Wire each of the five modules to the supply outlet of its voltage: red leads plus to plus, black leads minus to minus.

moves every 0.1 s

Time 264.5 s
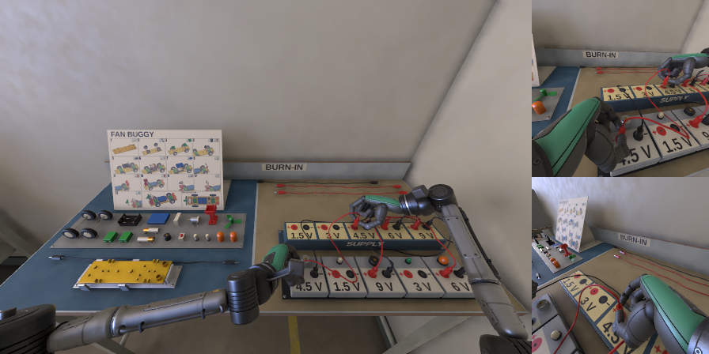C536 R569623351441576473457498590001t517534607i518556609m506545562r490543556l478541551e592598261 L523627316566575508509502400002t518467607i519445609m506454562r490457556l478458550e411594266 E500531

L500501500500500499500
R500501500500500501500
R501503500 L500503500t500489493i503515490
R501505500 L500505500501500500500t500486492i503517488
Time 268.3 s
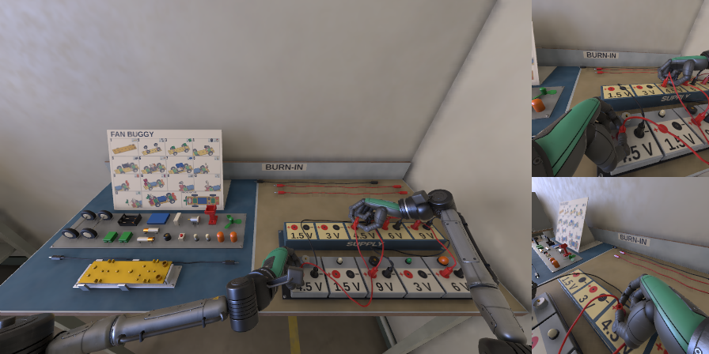C536 R569626350440576475457496590001t517535607i518557609m506545563r490543557l478541551e592599260 L523630316567574510510505401002t519467608i518445610m506454562r490457556l478458550e411596263 E500531

Rt500495499i499508498m500499510r500498508l501497506 Lt500502500
R501498500t500492501i499510499m500499509l501498507 L500499499t500502500i500498500
R504494501t501491502i499509501m500500507 L497494499t501502500i500498500e496495503
R507490503t500496500i499503500m500500505r500500502 L493489499t500505499i499493499m500501502r500501502l500501501
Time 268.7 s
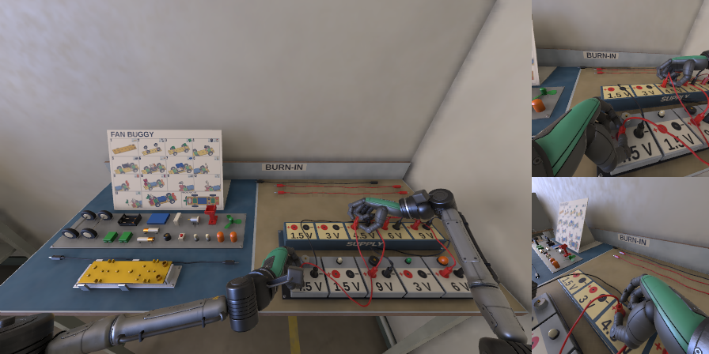C536 R569625351440576475457496590010t517529607i518565607m506544572r490541564l479539558e592598261 L523629316567574510510505401005t519469608i519443610m506454562r490457556l478458550e411595264 E500531

R509485504501500499500t500500499m500500504 L490485500499500501500t499509499i499487498m500502506l500501503
R511482505501501497500i500499500r500499501 L487482501499500503500t497512499i498485498m500502507r500502506l501502506
R513478507502501493500m500500499 L485476503499500507500t496514505i498485500m500501507r500501504l501501504
R514475510503502489500 L483472507498500511500t498515512i498485509m500500505
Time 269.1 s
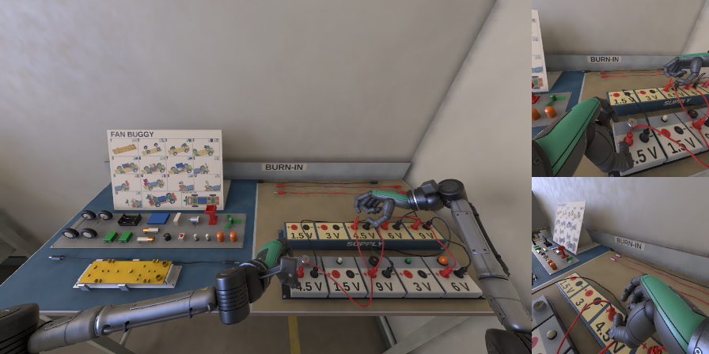C536 R574618353443579476458496590012t517528606i517567608m507544576r490540566l479539559e595595263 L518622317563577510510505401026t516483608i517426608m506457570r490459561l478460555e407591266 E500531

R513474514504502486500m500500498 L484470513497500514500t499514515i499484517m500500504r500500502l501501503e501477524
R511477516505503483500 L486471520496499516500t500517511i500487514e507475529
R509479517505503482500 L488474524496499518500t502516505i500486506r500500502
R508481517505503482500 L488477526496500519500t501513501i500488501r500500502l500500502
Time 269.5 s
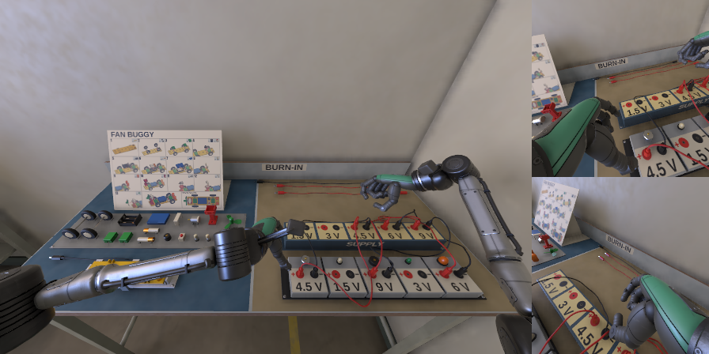C536 R579609359461591484460499592012t517528606i517566608m507544574r490540566l479539559e598590266 L511611323545589506510502401058t516504624i515405625m506457574r490459563l479461558e409581276 E500531

R507481517505503482500 L488478526496500518500t499508499i500490499r500500502
R507482517505503482500 L489480526496500518500i500495499
R506484515505503482500 L490481524496499518500r500501501
R505486513505503483500 L492484520497499517500
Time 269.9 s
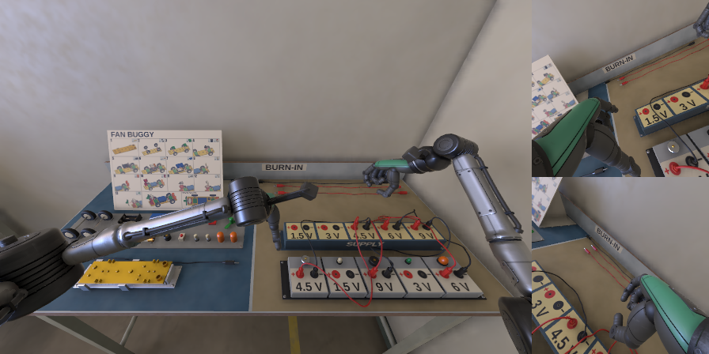C536 R583602366485598492465502594012t517528606i517566608m507544574r490540566l479539559e599585271 L505603333522598500510498401071t515512623i515395624m506457574r490459565l479461560e416573286 E500531

R503489509505503485500 L494487514497500515500
R502493506504502488500 L496492509498500512500
R501497503502501493500 L498495505499500508500
hold
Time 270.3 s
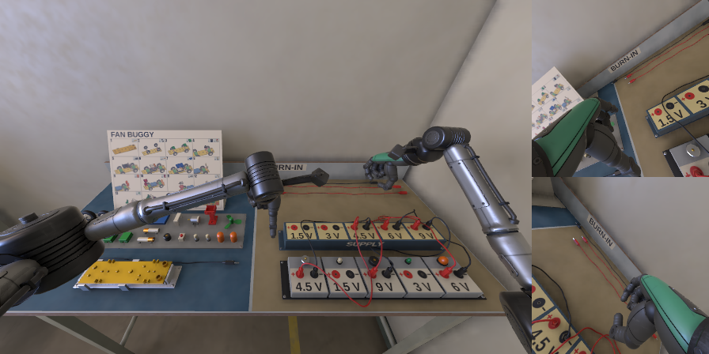C536 R585599370501600497468503595012t517528606i517566608m507544574r490540566l479539559e600583272 L503599337505600496511496401071t515512623i515395624m506457574r490460566l479461560e422568291 E500531

hold
hold
B502500499
B507498494
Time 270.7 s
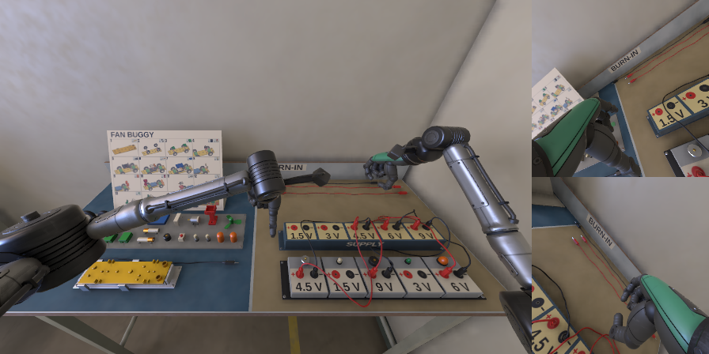C536 R585599370502600498468503595012t517528606i517566608m507544574r490540566l479539559e600583272 L503599337504600497511496401071t515512623i515395624m506457574r490460566l479461560e423568291 E500531

B515495488
B523492482
B529491477
B534489473
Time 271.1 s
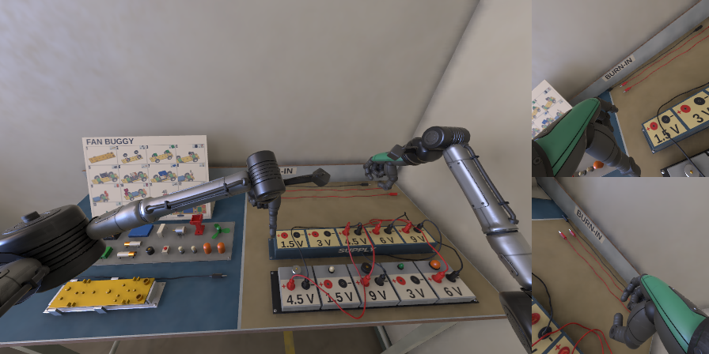C536 R585599370502600498468503595012t517528606i517566608m507544574r490540566l479539559e599583271 L503599337504600497511496401071t515512623i515395624m506457574r490460566l479461560e421568289 E500531

B536488471
B537488471
B535489472
B532490475
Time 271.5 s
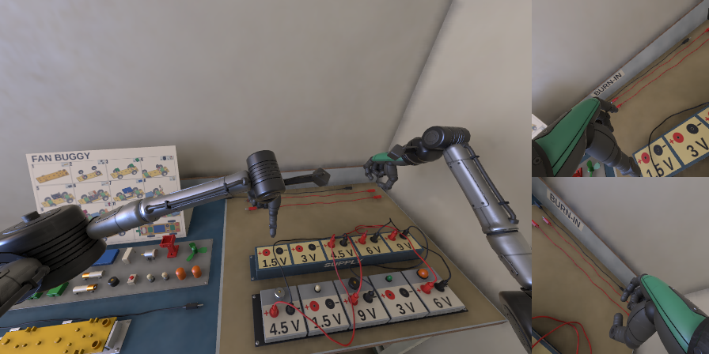C536 R585599370502600497468503595012t517528606i517566608m507544574r490540566l479539559e599583271 L503599337504600496511496401071t515512623i515395624m506457574r490460566l479461560e421568288 E500531

B526491479
B519494484
B512496490
hold
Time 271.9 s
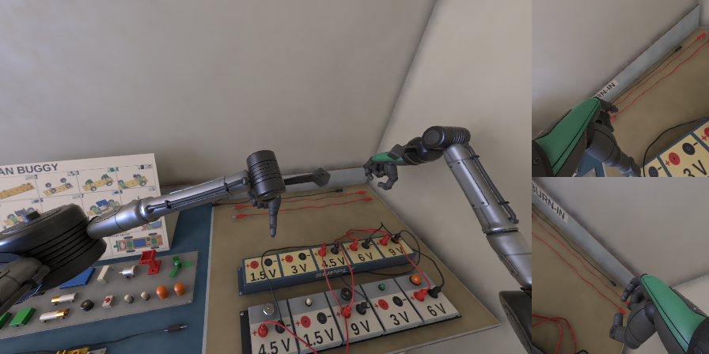C537 R585599370501600497468503595012t517528606i517566608m507544574r490540566l479539559e599583271 L503599337504600496511496401071t515512623i515395624m506457574r490460566l479461560e422568290 E500531

hold
hold
hold
hold
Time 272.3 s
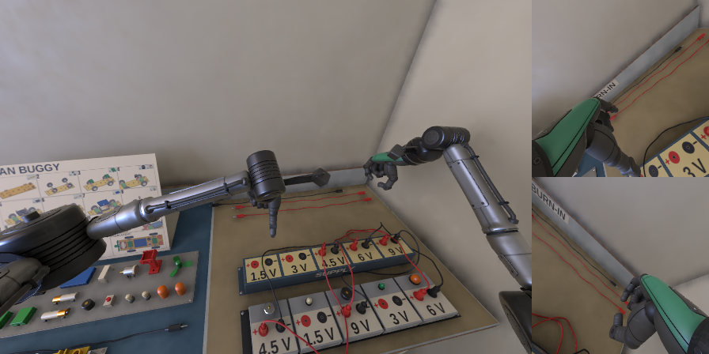C536 R585599370502600498468503595012t517528606i517566608m507544574r490540566l479539559e600583272 L503599337504600497511496401071t515512623i515395624m506457574r490460566l479461560e423568291 E500531

hold
hold
hold
R501501501501501496500 L498502502499500504500
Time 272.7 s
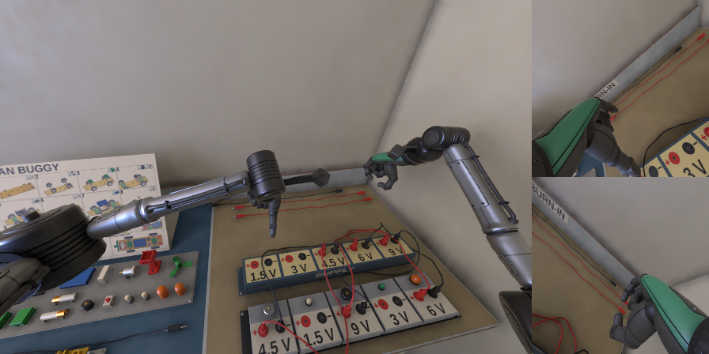C536 R585599370502600498468503595012t517528606i517566608m507544574r490540566l479539559e600583272 L503599337504600496511496401071t515512623i515395624m506457574r490460566l479461560e423568291 E500531

R503505505503501491500 L495504506498500509500
R506509509504502487500 L492508511497500513500
R509511512504502485500 L488510515497499515500
R512512516505503484500 L485512519497499516500
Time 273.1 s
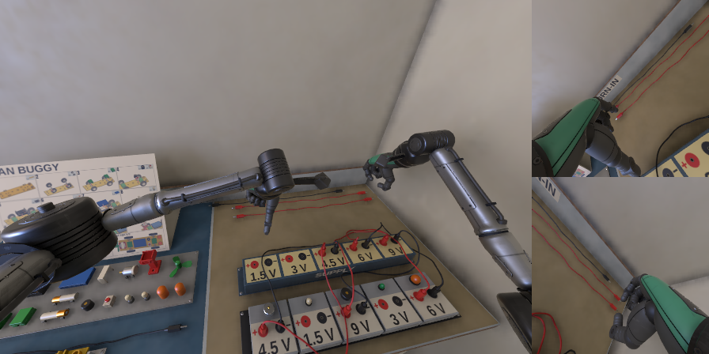C536 R588603374520598503471503596012t517528606i517566608m507544574r490540566l479539559e599583272 L498603342486599492513494401071t515512623i515395624m506457574r490460566l479461560e427566293 E500531

R513512518505503483500 L482512522497499516500
R514513520505503483500 L481513523497500517500
R515515520505503483500 L481514524497500517500
R515521519505503482500 L481519523497499517500
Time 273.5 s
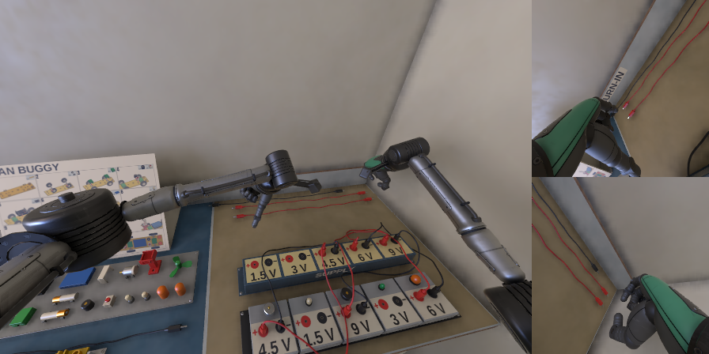C536 R595608383543590508477503597012t517528606i517566608m507544574r490540566l479539559e597583275 L490608351463592486515491402071t515512623i515395624m506457574r490460566l479461560e433563296 E500531

R513527518505503482500 L482525521497499517500
R510532515505502484500 L486530517497500515500
R507533511505502486500 L490531513497500513500e524504501
R504531506504502489500 L494528508498500511500
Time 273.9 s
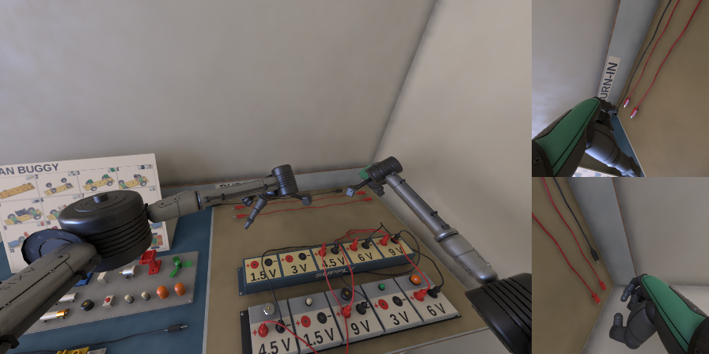C536 R599620388561578512480501598012t517528606i517566608m507544574r490540566l479539559e593585276 L484620357445581481518489402071t515512623i515395624m506457574r490460566l479461560e442564296 E500531

R503526503503501492500 L497523504499500508500
R502521501 L499520502
R501516500501500498500 L499516501
R499510500 L499511500
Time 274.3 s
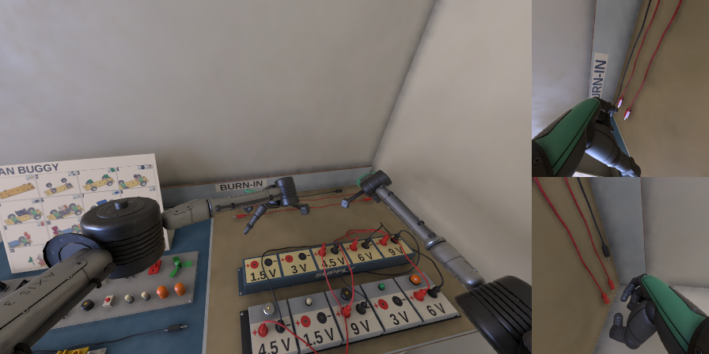C536 R600628389566574513481500598012t517528606i517566608m507544574r490540566l479539559e590588276 L483628358441578480519489402071t515512623i515395624m506457574r490460566l479461560e448567296 E500531

R499504500
hold
hold
hold
Rt497502505i503493502
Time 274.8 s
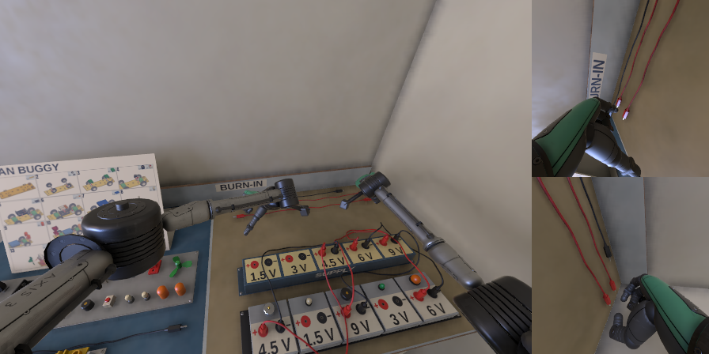C536 R600629389566574513481500598012t517528606i517566608m507544574r490540566l479539559e589588276 L483628358441579480518489402071t515512623i515395624m506457574r490460566l479461560e448567295 E500531

Rt497520505i504491503
Rt499525500i503494503 L500500500500500501500
Rt505532490i501500504
Rt508532482i500503504
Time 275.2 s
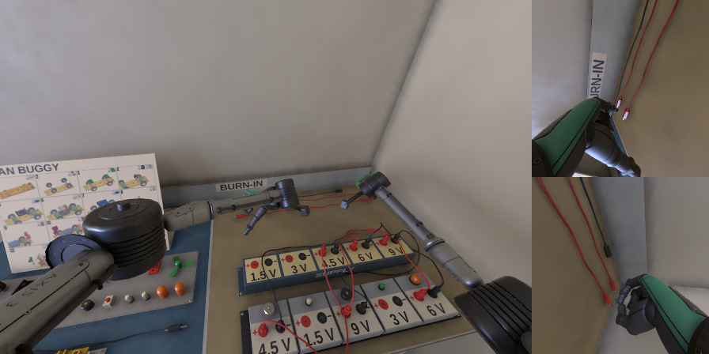C536 R600629389566574513481500598000t515551609i521560612m507544574r490540566l479539559e589588276 L483629358441578480519489402071t515512623i515395624m506457574r490460566l479461560e448567295 E500531

Rt509530479i500503504
Rt509527479i499500504
Ri499497503
Ri499500503
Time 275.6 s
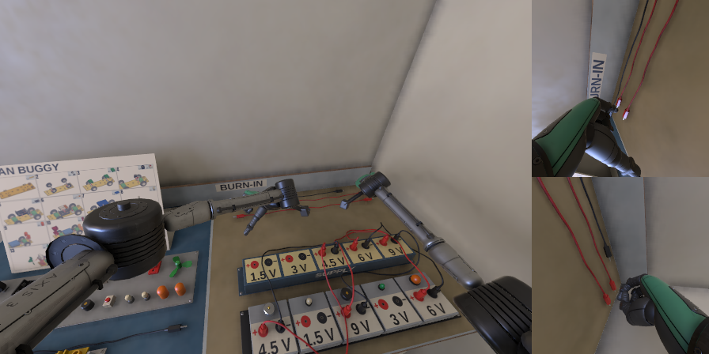C536 R600629389566574513481500598000t521570601i521570620m506547574r490540566l479539559e590588276 L483629358441578480519489402071t515512623i515395624m506457574r490460566l479461560e448567295 E500531

Ri500501503
Ri500502503
Ri500503503
R500501500i500503502 L500500500
R499506504 L498505504
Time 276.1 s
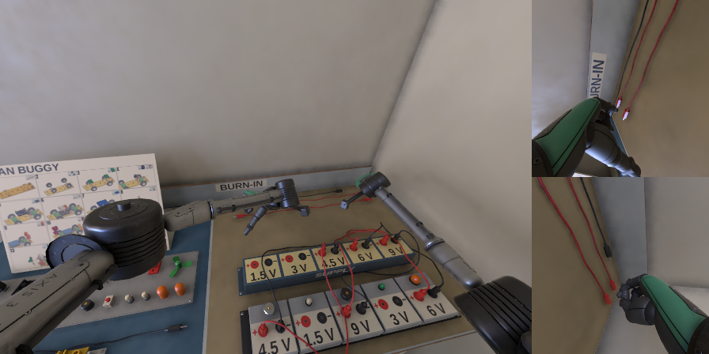C536 R600629389566574513481500598000t523575598i521579625m506547574r490540566l479539559e589588276 L483629359441578480519489402071t515512623i515395624m506457574r490460566l479461560e448567295 E500531

R498512509 L497511508
R498515508 L497514507
R499514503 L498514503
R500511499 L500510499
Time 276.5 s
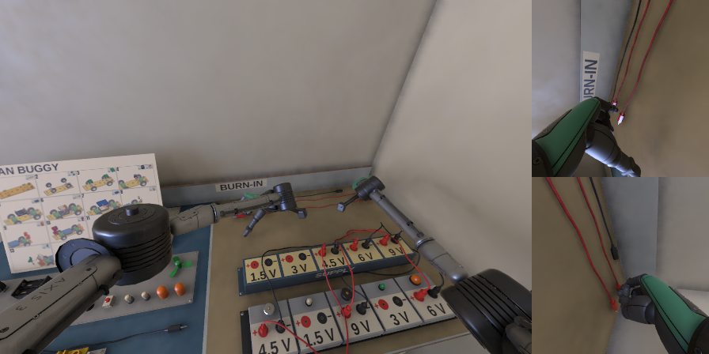C536 R600635392566574513481500598000t524578596i521583625m506544574r490540566l479539559e586588278 L482634361441578480519489402071t515512623i515395624m506457574r490460566l479461560e451569294 E500531

R500507497 L501506496
R501502495 L501503492
R502500492 L501501489
R502500490t501506492i500489500 L502500486
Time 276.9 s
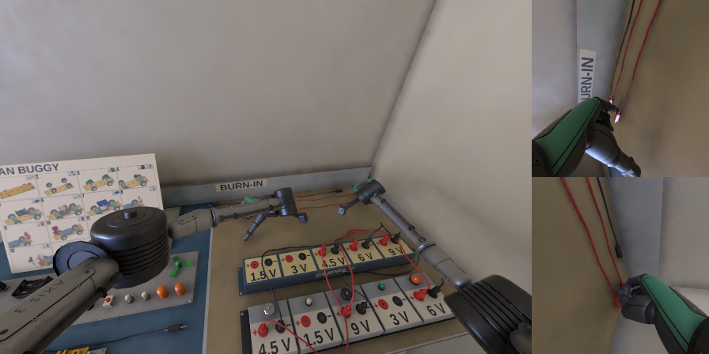C536 R600636389566574513481500598000t524578595i521583625m506544574r490540566l479539559e587589277 L482635357441578480518490402072t515512623i515394624m506457574r490460566l479461560e450571294 E500531

R502499489 L503500485
R502499489 L503500484500500500500
R501499490i499490500 L503499485
R501493495 L501493492
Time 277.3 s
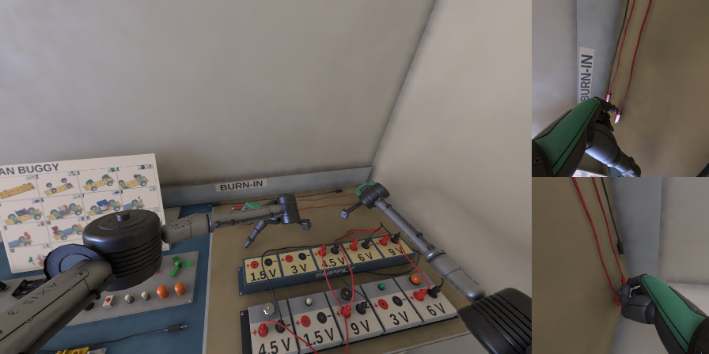C536 R601636385566574513481500598000t524578595i521583625m506544574r490540566l479539559e590591273 L484635352441578481518490402072t515512623i515394624m506457574r490460566l479461560e446572294 E500531

R500486501 L499486501e497491504
R499482508 L497483514
R498484512 L496486525
R498485513 L495488530
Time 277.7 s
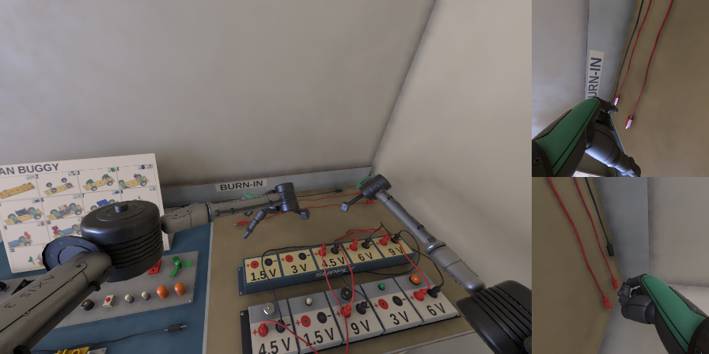C536 R600629389566574513481500598000t524578595i521583625m506544574r490540566l479539559e590589275 L482629358441578480518489402071t515512623i515394624m506457574r490460566l479461560e447568295 E500531

R497486512 L495490531
R498491507 L495500532
R499496503 L495512531
L496517520
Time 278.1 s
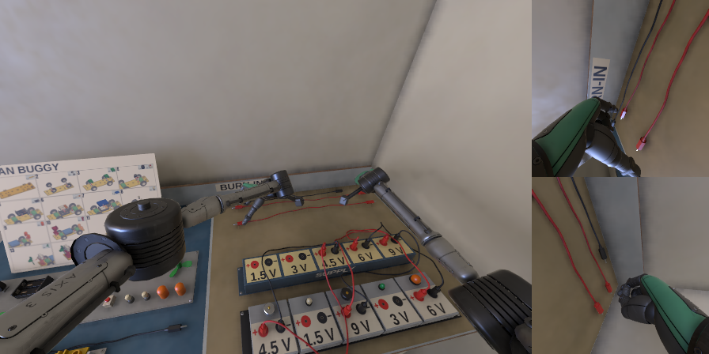C536 R600626391566574513481500598000t524578595i521583625m506544574r490540566l479539559e588587278 L480631370441578479519489402071t515512623i515394624m506457574r490460566l479461560e457567295 E500531

L499515508
L500511500
L500508497
L500504495
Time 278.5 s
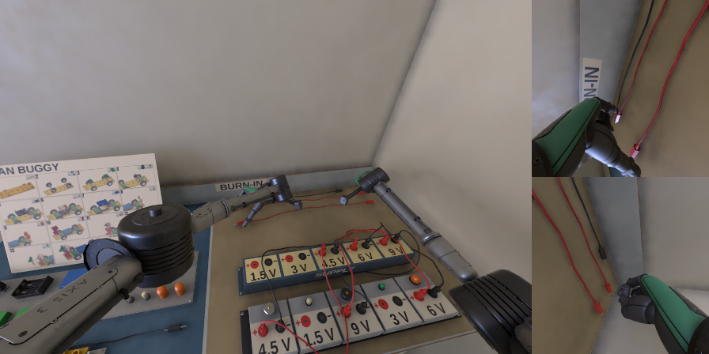C536 R600626391566574513481500598000t524578595i521583625m506544574r490540566l479539559e588587278 L480635371441578480519489402072t515512623i515394624m506457574r490460566l479461560e461568294 E500531

L501501492
L502500489
L502500488
L502500487
